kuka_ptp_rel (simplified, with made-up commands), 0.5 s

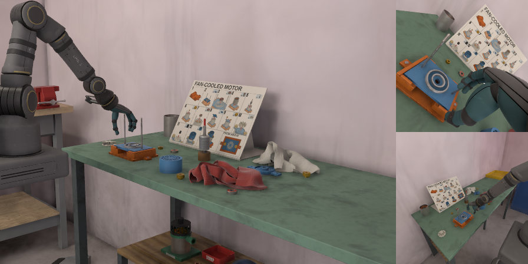R joints -39 10 -34 134 15 -4 -5, 472 36 114, 9 0 -100, 99 -6 9, 45, tips 12 10 104, 20 68 105, 6 68 105. Torso joints 591. Base. Camera -517 -1427 463, 67 72 -20, 73 -68 1

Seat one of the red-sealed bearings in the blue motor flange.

PTP_REL {A1 29.44, A2 -1.93, A3 12.40, A4 -3.70, A5 0.43, A6 7.15, A7 -6.22}
GRIP(45.8)
